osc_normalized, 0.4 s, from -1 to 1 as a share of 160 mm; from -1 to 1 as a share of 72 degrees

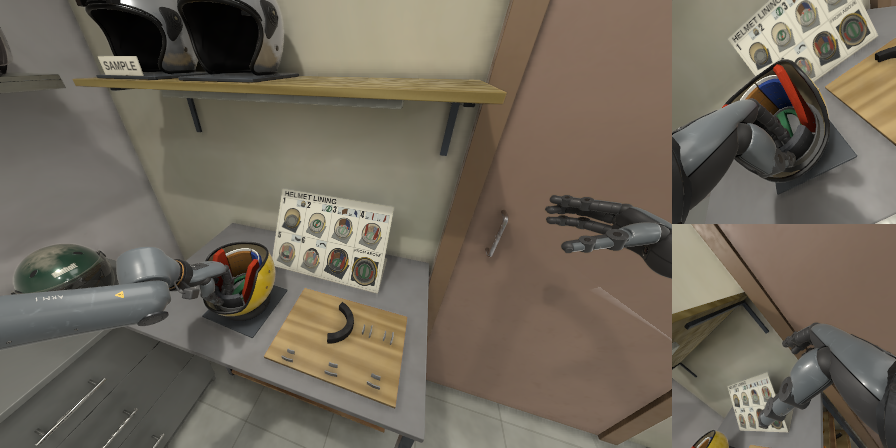R 477 -394 382, 46 86 -23, 89 -45 10, 96, tips 17 -13 122, 29 106 123, 6 107 125, -18 107 121. L 577 279 102, 2 -7 -100, -94 34 -4, 9, tips 17 -32 123, 24 -57 125, 6 -59 124, -14 -43 57. Base. Camera 139 -2 613, 83 -2 -55, -2 -100 0

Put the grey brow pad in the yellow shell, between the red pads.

[0.000, 0.000, 0.000, 0.000, 0.000, 0.000, -1.00, 0.000, 0.000, 0.000, 0.000, 0.000, 0.000, 0.000, 0.000, 0.000, 0.000, 0.000, 0.000, -0.004, -0.008, -0.014, 0.015, -0.002, 0.003, 1.00, 0.000, 0.000, 0.000, 0.000, 0.000, 0.000, 0.000, 0.000, 0.000, 0.000, 0.000, 0.000, 0.000, 0.000, 0.000]
